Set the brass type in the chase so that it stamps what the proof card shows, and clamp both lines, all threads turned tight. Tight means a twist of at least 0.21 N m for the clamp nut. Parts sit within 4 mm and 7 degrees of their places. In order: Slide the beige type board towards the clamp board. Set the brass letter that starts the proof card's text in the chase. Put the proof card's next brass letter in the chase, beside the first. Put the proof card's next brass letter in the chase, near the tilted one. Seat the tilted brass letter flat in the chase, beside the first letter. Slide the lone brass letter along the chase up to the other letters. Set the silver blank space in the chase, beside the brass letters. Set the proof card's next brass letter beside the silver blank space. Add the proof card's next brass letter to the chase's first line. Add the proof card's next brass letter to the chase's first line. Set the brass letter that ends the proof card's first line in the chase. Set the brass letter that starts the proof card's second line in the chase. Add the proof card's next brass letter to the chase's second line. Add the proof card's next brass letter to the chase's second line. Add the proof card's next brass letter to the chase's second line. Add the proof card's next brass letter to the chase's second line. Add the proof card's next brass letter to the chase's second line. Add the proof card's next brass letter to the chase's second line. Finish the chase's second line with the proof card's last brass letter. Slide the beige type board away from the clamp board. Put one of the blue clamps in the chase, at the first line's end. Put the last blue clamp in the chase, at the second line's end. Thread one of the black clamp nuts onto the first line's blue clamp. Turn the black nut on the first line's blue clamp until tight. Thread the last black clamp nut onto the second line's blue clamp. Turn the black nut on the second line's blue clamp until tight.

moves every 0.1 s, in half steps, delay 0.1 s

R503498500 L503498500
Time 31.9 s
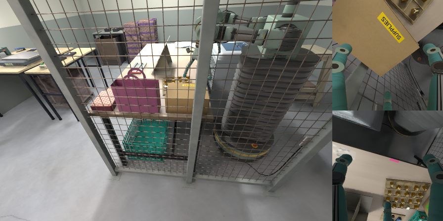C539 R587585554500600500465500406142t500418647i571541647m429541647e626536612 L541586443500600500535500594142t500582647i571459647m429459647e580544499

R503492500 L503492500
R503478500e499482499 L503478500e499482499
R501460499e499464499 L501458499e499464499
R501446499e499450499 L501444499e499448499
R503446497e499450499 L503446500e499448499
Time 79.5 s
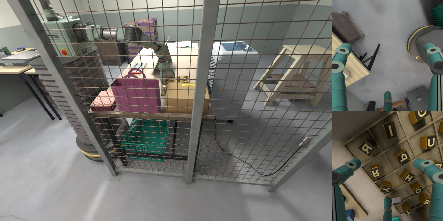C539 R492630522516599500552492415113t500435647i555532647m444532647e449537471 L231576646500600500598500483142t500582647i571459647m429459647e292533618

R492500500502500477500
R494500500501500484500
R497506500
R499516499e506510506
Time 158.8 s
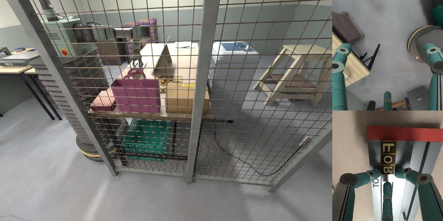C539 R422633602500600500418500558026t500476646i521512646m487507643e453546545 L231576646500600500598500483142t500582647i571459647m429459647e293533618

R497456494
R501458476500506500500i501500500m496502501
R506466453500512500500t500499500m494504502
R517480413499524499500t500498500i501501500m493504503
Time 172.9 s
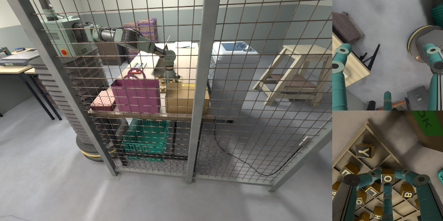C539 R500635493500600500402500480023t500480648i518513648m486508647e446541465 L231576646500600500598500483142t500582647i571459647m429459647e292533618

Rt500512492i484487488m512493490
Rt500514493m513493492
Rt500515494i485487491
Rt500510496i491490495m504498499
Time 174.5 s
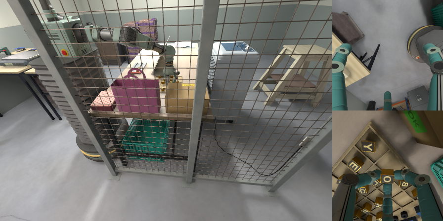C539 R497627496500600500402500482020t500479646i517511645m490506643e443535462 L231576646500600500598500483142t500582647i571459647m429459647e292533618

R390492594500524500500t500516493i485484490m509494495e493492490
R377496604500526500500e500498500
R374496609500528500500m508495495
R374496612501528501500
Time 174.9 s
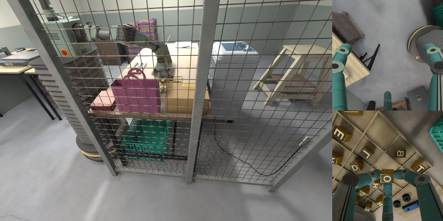C539 R479625511501600500400501495019t500479646i518510645m491506642e442534460 L231576646500600500598500483142t500582647i571459647m429459647e292534618

R377496615501530501500
R380496618501528501500e541522564
R386496621500528500500e551528583
R390496625500528500500e553528604
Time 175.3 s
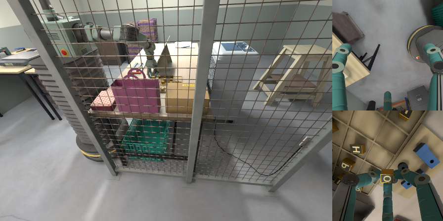C539 R461625528500600500400500509019t500479646i518510645m491506642e446535466 L231576646500600500598500483142t500582647i571459647m429459647e292534618

R396496630500530500500i485483490m507494496e556526626
R400496634501530501500
R410496639501528501500
R417496643501528501500
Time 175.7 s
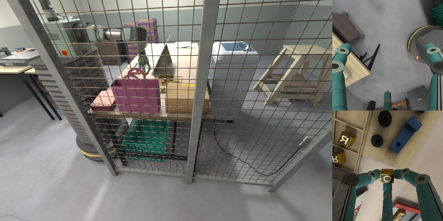C539 R441625553500600500404500527019t500478646i518510646m491505643e457541492 L231576646500600500598500483142t500582647i571459647m429459647e292534618

R426496648500528500500
R436496652500528500500
R446496656500528500500e491506681
R457498659501528501500i485483489m506495496e477502673
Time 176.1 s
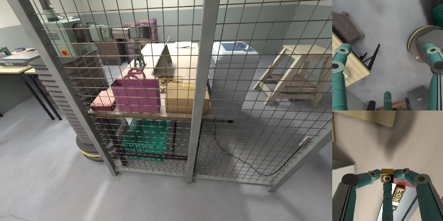C539 R429625578500600499410501543019t500478646i518510646m491505643e459542523 L231576646500600500598500483142t500582647i571459647m429459647e292534618

R467500658503528500500
R480504650503526500500
R488506622501520499500
R493506582500514500500
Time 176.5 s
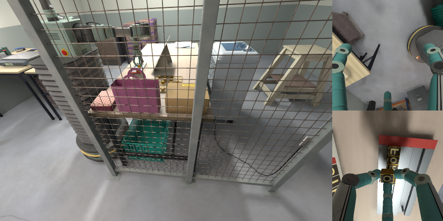C539 R424626604500600500417500557019t500478646i518510646m491505643e453543547 L231576646500600500598500483142t500582647i571459647m429459647e293534618

R496502544
Rm505495496
hold
hold
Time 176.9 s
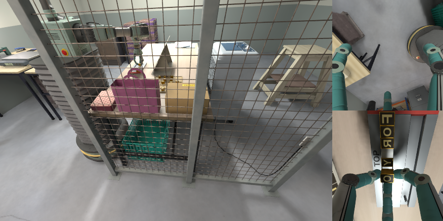C539 R423627613500600499420500560019t500478646i518510646m491505643e450544552 L231576646500600500598500483142t500582647i571459647m429459647e293534618

R499496499501500499500
Rm504495497
hold
R497498497
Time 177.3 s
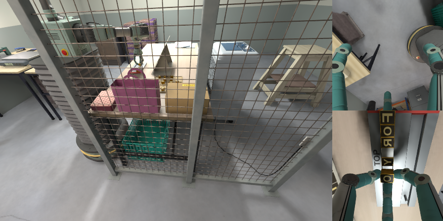C539 R424627613500600500420500560019t500478646i518510646m490505643e451544552 L231576646500600500598500483142t500582647i571459647m429459647e293534618

R496504499500504500500
R497512500500506500500
R497520500500506500500
R497524500t501516492m503496498
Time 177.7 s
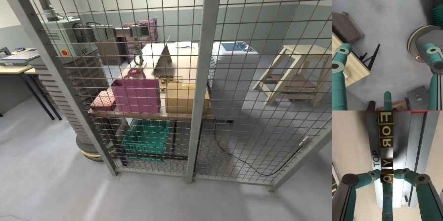C539 R423629613500600500422500562019t500478646i518510646m490505643e450545553 L231576646500600500598500483142t500582647i571459647m429459647e293534618

R497524500
R499518499
R497512497
R499506496
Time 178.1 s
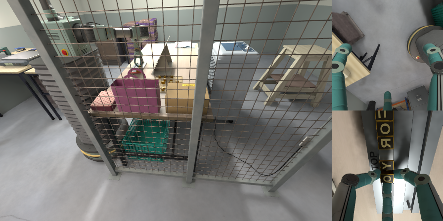C539 R423633613500600500422500563019t500478646i518509645m490505643e450547553 L231576646500600500598500483142t500582647i571459647m429459647e293534618

R496502493
R496502490t501513494i489487492m503498498
Rt500504498i496495498m501499499
Rt500499500i501500500m499500500
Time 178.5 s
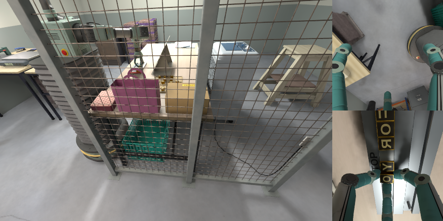C539 R423634612500600500422500562020t500477646i518510645m490505643e450548553 L231576646500600500598500483142t500582647i571459647m429459647e293534618

Rt500498500i502501500m498501500
Rt500497500i502501500m497501500
Rm498501500
hold
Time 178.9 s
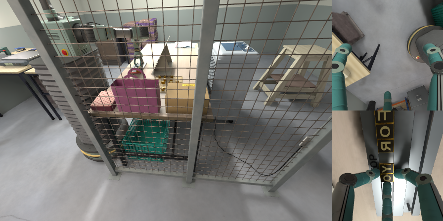C539 R423634612500600500422500563026t500474646i520511646m487506643e450548553 L231576646500600500598500483142t500582647i571459647m429459647e293534618

Rm499501500
Rt500501500i501501500m494504502
Ri502501501m493505503
Ri502502501m493505503
hold
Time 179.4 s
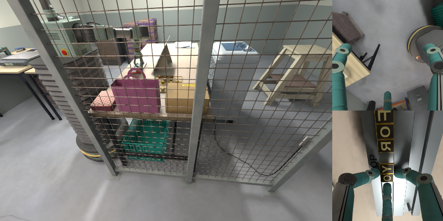C539 R423634612500600500422500563031t500475646i521512646m481510645e450548553 L231576646500600500598500483142t500582647i571459647m429459647e293534618

hold
R499490499
R499482499
R499466499
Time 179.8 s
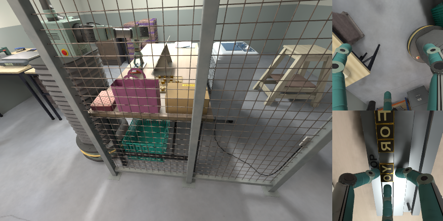C539 R423633612500600500422500563034t500475646i522513647m479512646e450547552 L231576646500600500598500483142t500582647i571459647m429459647e293534618

R499452496t500499500
R504438484500494500500m499501500
R509428464500486500500
R523420430500474500500
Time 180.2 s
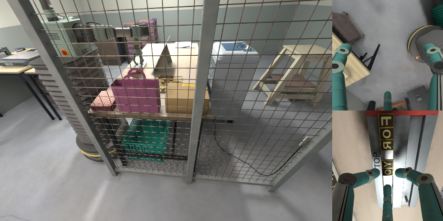C539 R424625610500600500420500560035t500474646i522513647m478513646e452543549 L231576646500600499598500483142t500582647i571459647m429459647e293534618

R534416399500464500500
R542430368500456500500
R543450349500454500500
R546472338500452500500
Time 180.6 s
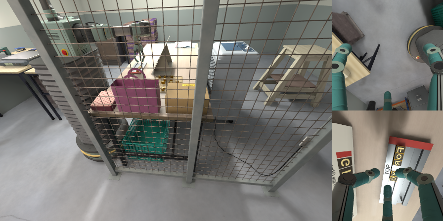C539 R431613591500600501409500540036t500474646i522513647m478513646e458538527 L231576646500600500598500483142t500582647i571459647m429459647e293534618

R547486337499452501500
R553492337497452500500
R557496338497454500500e469528319
R570498342499452499500e456524324
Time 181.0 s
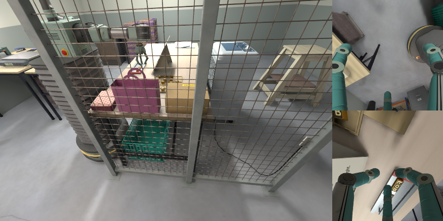C539 R441611563500600500401500514036t500474646i522513647m478513646e457540496 L231576646500600500598500483142t500582647i571459647m429459647e292534618

R581498350500452500500e445520341
R601498364500452500500e446502372
R618498381499452499500e455488406
R639504406499452499500e474482449
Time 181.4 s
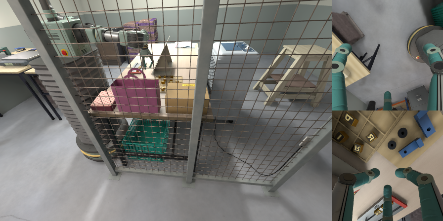C539 R457611540499600500401499486036t500474646i522513647m478513646e448542470 L231576646500600500598500483142t500582647i571459647m429459647e292534618

R652512430499452499500e494486489
R659528457500452500500e515492525
R659546476501452499500e532500562
R647564492500454497500e542508586
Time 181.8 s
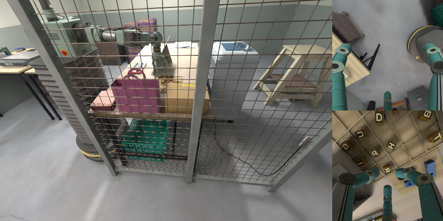C539 R480614531499600500407499463036t500474646i522513647m478513646e448541469 L231576646500600500598500483142t500582647i571459647m429459647e292534618

R629572505500458497500
R591562507500470497500
R557540508500480497500
R526516505
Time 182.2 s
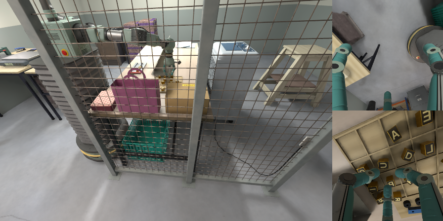C539 R502627531498600500418499443036t500474646i522513647m478513646e455542485 L231576646500600499598500483142t500582647i571459647m429459647e292534618

hold
hold
R497498500
hold
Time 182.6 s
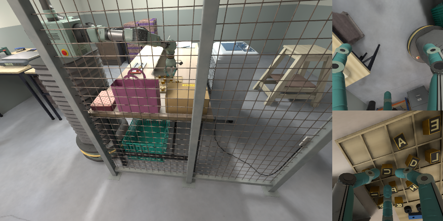C539 R503628532499600500419499441036t500474646i522513647m478513646e455542487 L231576646500600500598500483142t500582647i571459647m429459647e292534618

hold
R497504500
R497514500501498499500
R497526500
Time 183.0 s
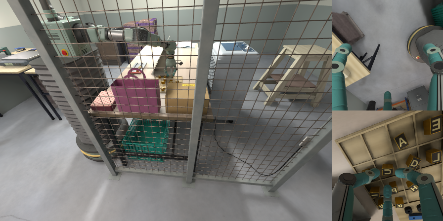C539 R503629532500600500419500441036t500474646i522513647m478513646e455542487 L231576646500600500598500483142t500582647i571459647m429459647e292534618

R497532500
R499530499
R497522497
R497512497
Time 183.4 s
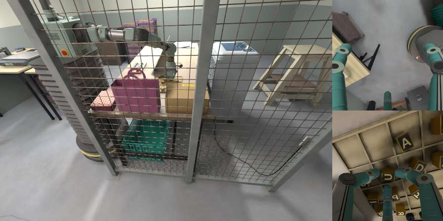C539 R503635532500600500420500441036t500474646i522513647m478513646e456543490 L231576646500600500598500483142t500582647i571459647m429459647e292534618

hold
hold
Rt500503500i497498500m503498500
Rt500511500i490494500m510494500
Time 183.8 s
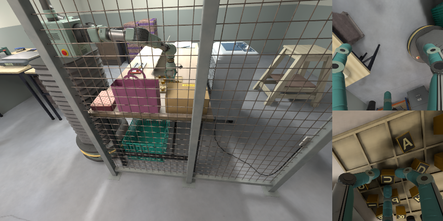C539 R503635532500600500420500441035t500474646i522513647m478513646e456543490 L231576646500600500598500483142t500582647i571459647m429459647e292534618

Ri490494500
Rt500502500i497498499m502499499
Rt500505496i490492493m506497495
Rt500511493i483487488m512493491
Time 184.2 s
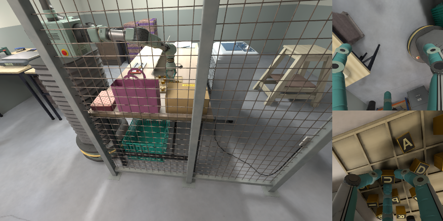C539 R503635532500600500420500441024t500478647i518512648m485508646e456543490 L231576646500600500598500483142t500582647i571459647m429459647e292534618

Rt500515492i482487488m514492491
Ri484487490m512494494
Rt500509496i491490494m505498498
hold
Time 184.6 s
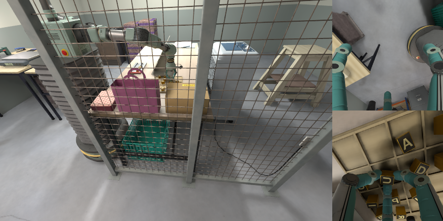C539 R503636532500600500420500441020t500479646i516512646m488507643e456543490 L231576646500600500598500483142t500582647i571459647m429459647e292534618

Ri491489494
Ri491489494
hold
hold
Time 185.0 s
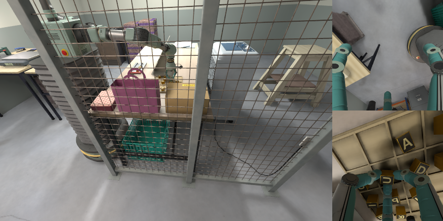C539 R503636532500600500420500441021t500478646i516511646m488507643e456543490 L231576646500600500598500483142t500582647i571459647m429459647e292534618

hold
R496494499
Rt500510496i491488494
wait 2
R497486500
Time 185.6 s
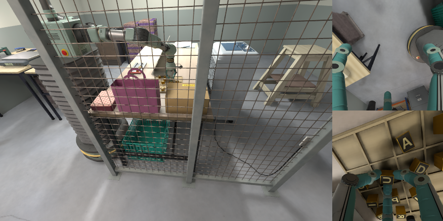C539 R503635532500600500419500441021t500478646i517511646m488507643e456543490 L231576646500600500598500483142t500582647i571459647m429459647e292534618

R499474499
R497456500i492487494m504497498
R491446497500502500500
R473446496500506500500t500511495i491487493e487500462
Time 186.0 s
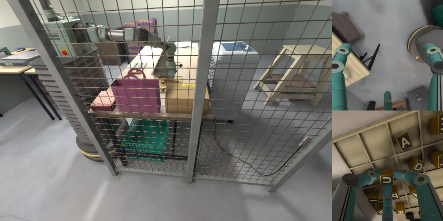C539 R503630532500600500419500441021t500478646i517510646m488507643e455542487 L231576646500600500598500483142t500582647i571459647m429459647e292534618

R446456492500514500500t500513494i488486492m506496497
R408472492500524500500t500515493i486485490m508495495
R373486491499532501500t500516492
R349494495499538501500i486484489m508495495e468504433
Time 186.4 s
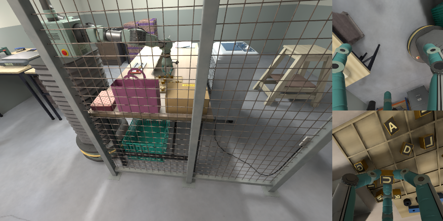C539 R490625531500600500413500450020t500478646i517510646m489506643e451542476 L231576646500600500598500483142t500582647i571459647m429459647e292534618

R339496505500540500500e471508444
R338496518500542500500e478516462
R339496531500542500500e491516486
R345496550501542501500e509514517
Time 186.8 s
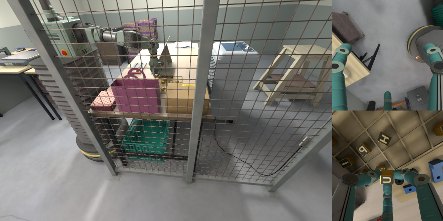C539 R463625533501600500404501472020t500478646i517510646m489506643e447544468 L231576646500600500598500483142t500582647i571459647m429459647e292534618

R351498565500542503500m507495496e526514551
R364496586500542503500e544510593
R379494602500544500500e557492631
R397494620500544500500
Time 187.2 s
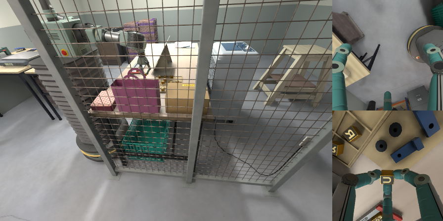C539 R440625546500600500400500496020t500478646i517510646m489506643e453545480 L231576646500600500598500483142t500582647i571459647m429459647e292534618

R413496633500544500500i486483490m506495497
R432498645501542501500
R447496652501542501500
R461496655501542501500e497486681 Le499500501
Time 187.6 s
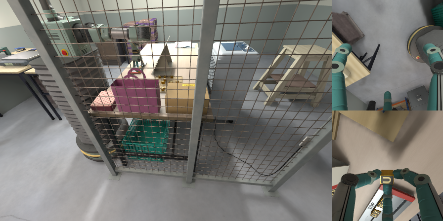C539 R428625567501600499402501518020t500478646i518510646m489506643e459541505 L231576646500600500598500483142t500582647i571459647m429459647e292534618

R473496657501544501500e483494667
R483498659501544501500
R491500659503542500500
R498502651501538499500
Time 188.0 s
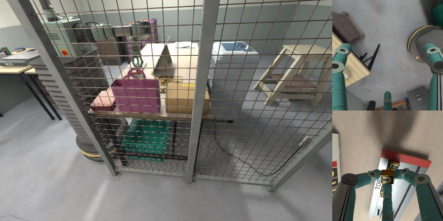C539 R423625597500600499411500545020t500478646i518510646m489506643e455539540 L231576646500600500598500483142t500582647i571459647m429459647e293534618

R504506637501534499500
R504506599501526499500i486483489m505495497
R504504562503518500500
R502500527
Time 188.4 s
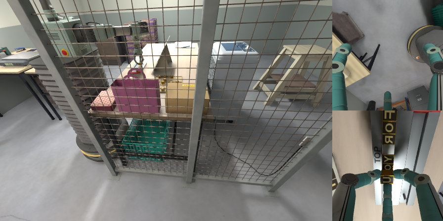C539 R424627616500600499420501559020t500478646i518509646m489506643e449541556 L231576646500600499598500483142t500582647i571459647m429459647e293534618

hold
hold
hold
hold
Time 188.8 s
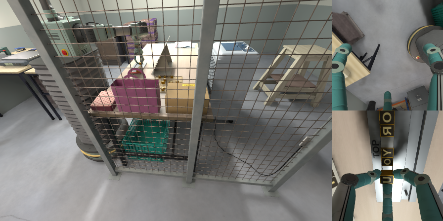C539 R424627618500600500420500561020t500478646i518509646m489506643e448542557 L231576646500600500598500483142t500582647i571459647m429459647e293534618

Rm504495497
hold
R500496497
hold
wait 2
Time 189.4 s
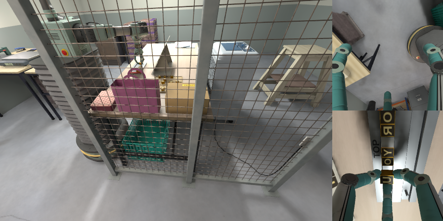C539 R424627618500600500420500560020t500478646i518509646m489506643e449542556 L231576646500600500598500483142t500582647i571459647m429459647e293534618

R496504496500496500500m503496498
R494512494500494500500
R493522493
R496526496
R497526497e492510514
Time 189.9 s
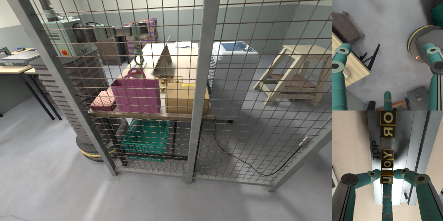C539 R424631617500600500419500558021t500478646i518509646m488506643e448543557 L231576646500600500598500483142t500582647i571459647m429459647e293534618

R499520499
R497514497
R496506496
R496502493
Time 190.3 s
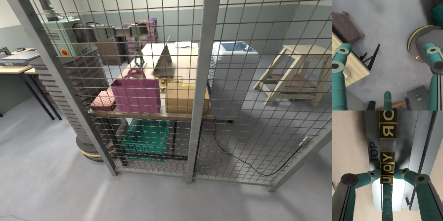C539 R424634617500600500419500558021t500478646i517509646m488506643e448544558 L231576646500600500598500483142t500582647i571459647m429459647e293534618

R497498492t500513495i490487493m502497499
R497498492t500504498i497495498m501499499
Rt500499500i501500500m500501500
Rt500498500i502501500m499501500
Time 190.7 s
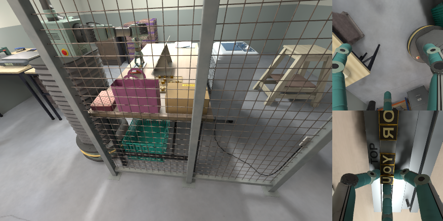C539 R424634617500600500419500558023t500477646i517510646m487506644e448544557 L231576646500600500598500483142t500582647i571459647m429459647e293534618

Rt500498500i503500500m498501500
Ri502500500
hold
hold
R499490499
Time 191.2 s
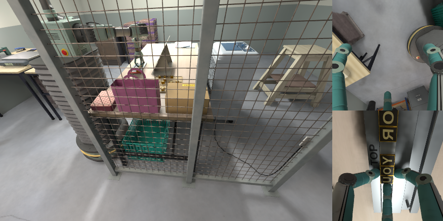C539 R424634616500600500419500558027t500475646i520511646m485508644e448544557 L231576646500600500598500483142t500582647i571459647m429459647e293534618

R499480499m501499499
R497466497
R498456493500496500500
R505456474500484500500t500501500i501501500m496503501
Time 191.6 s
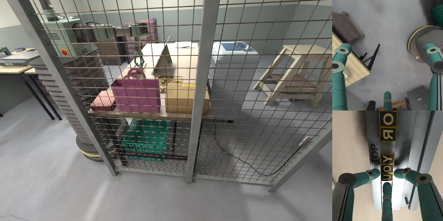C539 R424630616500600500419500558027t500475646i520511646m485507643e449542556 L231576646500600500598500483142t500582647i571459647m429459647e293534618

R513464449500468500500t500500501i502501500m494504502
R527478409500444500500m494505503
R536488376500424500500m495504502
R547496354500408500500t500499500i501501501
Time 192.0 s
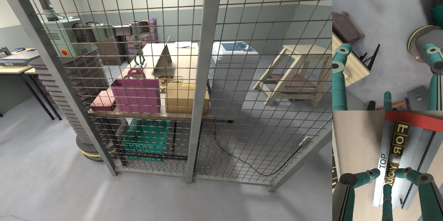C539 R427626607500600500408500540033t500475647i522512646m480511646e452540549 L231576646500600499598500483142t500582647i571459647m429459647e293534618

R553498345500402500500
R561498348500400500500
R570498350499400499500
R583498360499398499500
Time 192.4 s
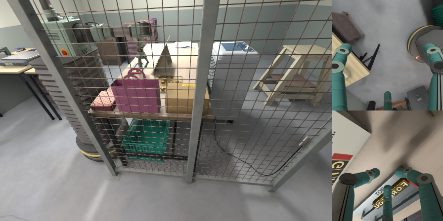C539 R439626578500600501403500477036t500474647i523513647m478513646e459540516 L231576646500600500598500483142t500582647i571459647m429459647e292534618

R593498367499398499500
R604498381500400500500
R617500394500402500500e480494400 Le499502499
R623502413500406500500
